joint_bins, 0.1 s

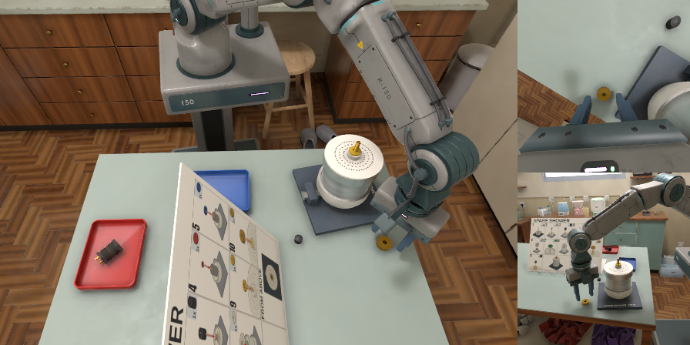R joints -32 57 -11 63 10 61 -102, 655 290 45, 1 0 -100, -84 -54 0, 45. Torso joints 527. Base. Camera 892 -24 627, -59 13 -80, 20 98 1

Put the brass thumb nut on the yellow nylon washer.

128 128 128 128 128 128 128 105 128 128 128 128
